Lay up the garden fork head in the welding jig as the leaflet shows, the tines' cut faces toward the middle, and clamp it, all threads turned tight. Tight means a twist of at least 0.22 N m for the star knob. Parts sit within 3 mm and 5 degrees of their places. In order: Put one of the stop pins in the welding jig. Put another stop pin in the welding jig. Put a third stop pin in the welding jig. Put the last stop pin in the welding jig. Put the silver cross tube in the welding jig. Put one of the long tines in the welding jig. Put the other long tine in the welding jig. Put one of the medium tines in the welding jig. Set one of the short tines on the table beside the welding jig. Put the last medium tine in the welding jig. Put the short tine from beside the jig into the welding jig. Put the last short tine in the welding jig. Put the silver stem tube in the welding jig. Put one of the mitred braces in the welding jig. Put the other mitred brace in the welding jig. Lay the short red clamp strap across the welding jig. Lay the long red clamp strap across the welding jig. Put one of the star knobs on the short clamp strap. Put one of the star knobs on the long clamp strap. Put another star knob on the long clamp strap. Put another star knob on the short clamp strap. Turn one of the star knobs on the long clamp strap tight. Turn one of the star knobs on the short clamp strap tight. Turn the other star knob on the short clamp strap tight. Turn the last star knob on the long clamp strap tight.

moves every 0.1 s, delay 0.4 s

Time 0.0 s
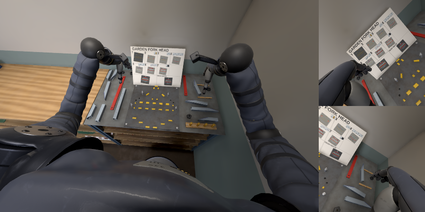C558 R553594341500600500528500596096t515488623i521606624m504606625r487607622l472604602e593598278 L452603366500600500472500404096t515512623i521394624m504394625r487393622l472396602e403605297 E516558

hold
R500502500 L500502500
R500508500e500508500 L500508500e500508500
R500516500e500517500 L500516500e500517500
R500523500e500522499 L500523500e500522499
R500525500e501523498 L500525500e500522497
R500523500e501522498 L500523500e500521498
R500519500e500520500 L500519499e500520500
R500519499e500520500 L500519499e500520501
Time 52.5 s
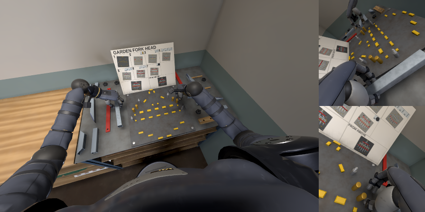C556 R532639362496600502487497599019t515530624i524564625m506563625r490540566l479539559e595615284 L433640345500600500406500466019t515471624i523436625m506436625r490460560l479460554e400608264 E486556

R521502503498465502500e507484510 L541494498500472500500
R521502502498465502500e498492514 L541496500500472499500
R520502502498465502500 L541496503500471499500t502476492r500499499l500499499e527504512
R520502502497465501500 L540497504499471500500e517494520
R519502502497465500500 L538498507500472500500e518490526
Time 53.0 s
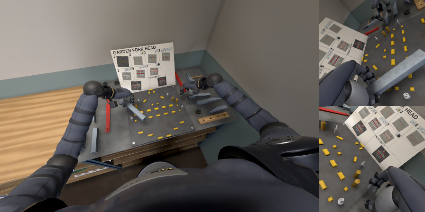C556 R543638363493600495430499571019t515530624i524564625m506563625r490540566l478539559e611598286 L455630342499600500434500425019t516470624i523436625m506436625r490459557l479460552e409616260 E486556

R518502502498465500500 L537500509500472500500e532494523
R519502501498465500500 L537502509500472500500e544497519
R520502501498465499500 L536507508500475500500e539494517
R520502501498464498500 L530514507500478500500e526490517
R518502501498464497500 L517517505500486500500e510491512
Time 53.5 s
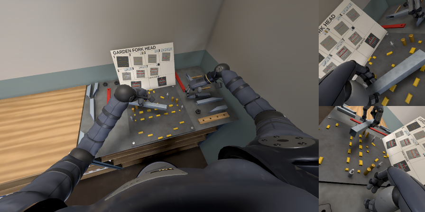C556 R554639364497599487401498513019t515530624i524564625m506563625r490540566l478539559e606595297 L477629344500600500482500402019t516470624i523436625m506436625r490458556l478459551e423617268 E486556

R517502500498465497500e482479525 L506517502500494500500e498495506
R518502500498465497500e487475523 L501510500e495498502
R521502500499465497500e489476519
R520502500499465497500e491481513 L500499499
R521502500499465497500e495485509 L501499499
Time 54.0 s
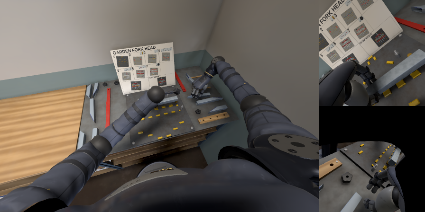C556 R565640364507599485414498448019t515530624i524564625m506563625r490540566l478539559e594589312 L493635348500600500525500403019t516471624i523436625m506436625r490458556l478459551e439614277 E486556

R520502500500465497500e501488505
R519502500500465497500e506486502
R517502499500468497500e509482501
R515501499500472498500e510481500 L499499499
R511501499500479499500e508487499
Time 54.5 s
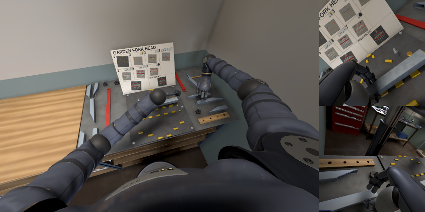C556 R577641365520598491465499406019t515530624i524564625m506563625r490540566l478539559e589578321 L494638348500600500526500403019t516471624i523436625m506436625r490458556l478459551e438613278 E486556

R508501500500487499500 L499499500
R504500500500493499500
Lt501476491r500499500
hold
hold
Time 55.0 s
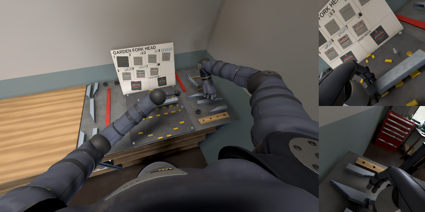C556 R586643365525597505520500402019t515530624i524564625m506563625r490540566l478539559e594570321 L494638348500600500526500403019t516471624i523436625m506436625r490458556l478459551e438613278 E486556

L501510500500501501500e496498503
L502520501499503502500e493496505
L500519502e495497503
L500511503
L498504509
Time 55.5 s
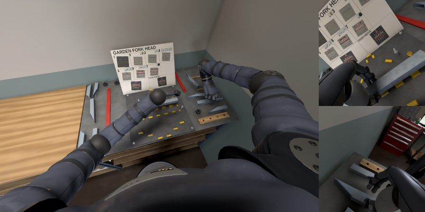C556 R587643366525597506526499403019t515530624i524564625m506563625r490540566l478539559e595569321 L494638348500600500526500403019t515470624i523436625m506436625r490457556l478459551e438613278 E486556

L496501513e498492509
L497502510e495491509
L498505504e496494505
L500505500e498498501
L500505499e499501500
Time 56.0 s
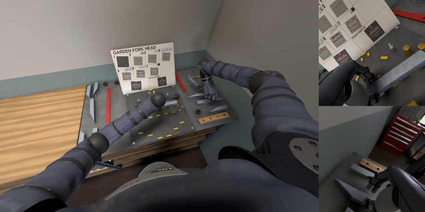C556 R587642366525597506526499403019t515530624i524564625m506563625r490540566l478539559e595569321 L494646350498600499523499403019t515470624i523436625m506436625r490457556l478459551e436612279 E486556

hold
hold
hold
hold
R500492500t500495500i500504500m500505500e502491500 Lt501482494i499510497m499509496
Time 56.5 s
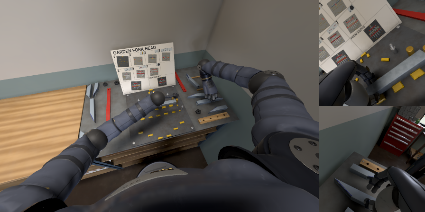C556 R587642366525597506526499403019t515530624i524564625m506563625r490540566l478539559e595569321 L493648353498600499524499403019t515470624i523436625m506436625r490457556l478459551e435609282 E486556

R500484500t500492500i500507500m500508500e504485500 Lt500494498i500503499m500503499
R500481499e505486500 L500498499t500501500i500499500m500499500
R500483499e503488501 L500497499t500502500i500498500m500498500
R500490500 L500491500t500503500i500497500m500497500
L497485500500501500500t500503500i500496500m500496500
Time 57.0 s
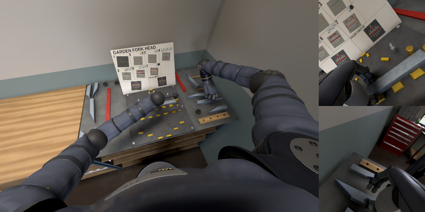C556 R587641366525597506526499403020t515529624i524565625m506564625r490540566l478539559e595568321 L493648353498600499524499403019t515471624i523436625m506436625r490457556l478459551e434609282 E486556

L485481499500505500500t500503500i500497500r500500501l500500501
L470479499500511500500r500501502l500501503
L453485498500518500500r500502506
L442493497500523499500r500501504l501502506e435490481
L436499497500524499500l500500504e433486475
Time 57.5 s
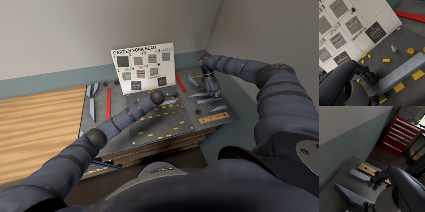C556 R587635366525597506526500403034t515522624i524571625m506571625r490540566l478539559e596563321 L493645353498600499523499403027t515474624i524432625m506433625r490457556l478459551e434608282 E486556

L436502497500524499500r500500502l500500503e439482471
L437503497500525499500l500500502
L436502497500525499500r500500502
L436503497499525499500r500500502
L436503497499525499500r500500502l501500501
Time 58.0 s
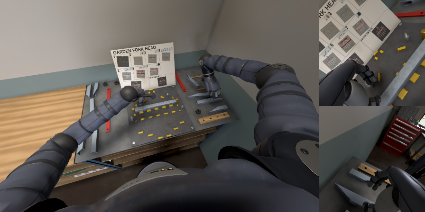C556 R587635366525597506526499403034t515522624i524571625m506571625r490540566l478539559e597563321 L471639352498600500493500400030t515476624i524431625m506431625r490459561l478461556e405604275 E486556

L435503498500524499500r500500502
L435503498500524500500
L436503497500525500500r500501501
L438503497500525500500
L443503497500523500500
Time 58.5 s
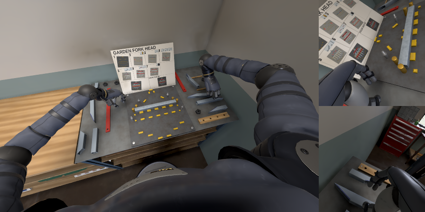C556 R587635366525597506526499403034t515522624i524571625m506571625r490540566l478539559e596563321 L432640350499600500444499417030t515476624i524431625m506431625r490459564l478461559e382591261 E486556

L449502498500521500500
L462502499499516500500
L476501499499510500500
L489500499500505501500
R500499499 L497500499500502501500
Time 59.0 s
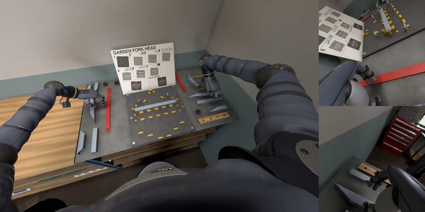C556 R587635366525597506526499403034t515522624i524571625m506571625r490540566l478539559e597563321 L400642349499600500416500446030t515476624i524431625m506431625r490460566l479460559e379586261 E486556

hold
hold
hold
hold
hold
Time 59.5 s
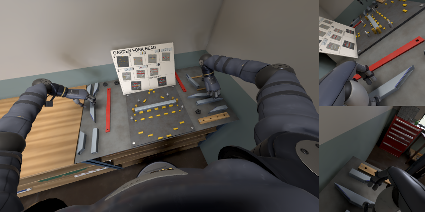C556 R587635366525597506526499403034t515522624i524571625m506571625r490540566l478539559e596563321 L386642348500600500406501465030t515476624i524431625m506431625r490460566l479460559e382583269 E486556

L501500501
hold
L500500500
hold
R500500500
R500503500
R501511501
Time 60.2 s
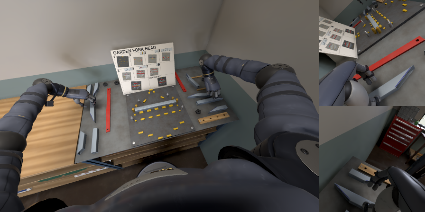C556 R587635366525597506526499403034t515522624i524571625m506571625r490540566l478539559e597563321 L386643348500600500406500465030t515476624i524431625m506431625r490460566l479460559e383583269 E486556

R503521501
R504522501e496515499
R502512501501500500500
R500503500
hold
hold
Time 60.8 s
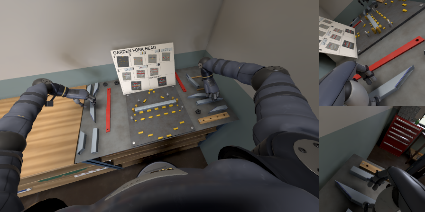C556 R588641366525597506526499403034t515522624i524571625m506571625r490540566l478539559e595565321 L386643348500600500406500465030t515476624i524431625m506431625r490460566l479460559e382583269 E486556

R500492499
R500485500
R500482500e504488500
R501483499e504486500
R500489499e503491499
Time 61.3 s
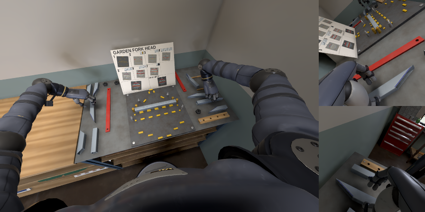C556 R588642366525596507526500403034t515522624i524571625m506571625r490540566l478539559e595568321 L386642348500600500406500465030t515476624i524431625m506431625r490460566l479460559e382583269 E486556

Re500497501
hold
hold
R500501500
R500506500
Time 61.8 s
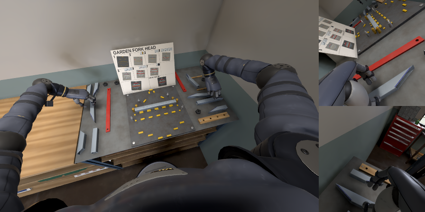C556 R588635366525596507526500403034t515522624i524571625m506571625r490540566l478539559e597563321 L386642348500600500406500465030t515476624i524431625m506431625r490460566l479460559e382583269 E486556

R500516500
R500522500e494516501
R500517500
R500508500
hold
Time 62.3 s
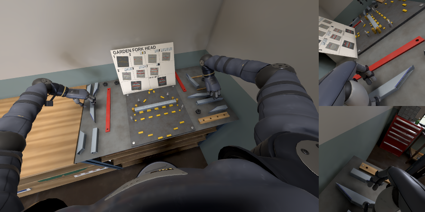C556 R588636366525597507526500403034t515522624i524571625m506571625r490540566l478539559e597563321 L386642348500600500406500465030t515476624i524431625m506431625r490460566l479460559e382583269 E486556

hold
hold
R502505500
R503511500
R503517500500500501500
